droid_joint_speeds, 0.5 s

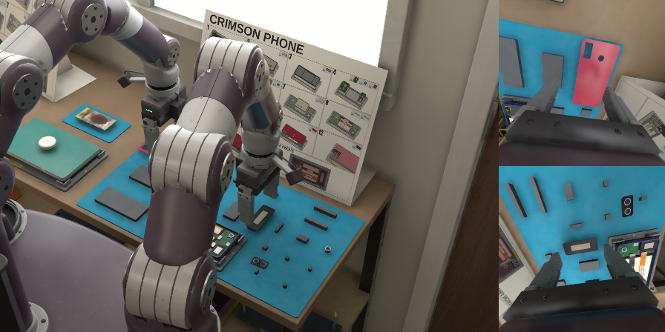R joints -14 37 25 85 0 32 -75, 476 -82 47, 0 0 -100, -100 2 0, 79. L joints -2 40 22 77 1 40 -90, 524 175 68, 0 -1 -100, 100 -2 0, 84. Torso joints 712. Base. Camera -397 -586 1066, 63 38 -67, 52 -85 1

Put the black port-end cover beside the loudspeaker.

[0.00, 0.04, 0.01, -0.02, 0.00, -0.02, 0.00, 0.16, 0.00, 0.00, 0.00, 0.00, 0.00, 0.00, 0.00, 0.11, 0.000, 0.000, 0.000, 0.000]
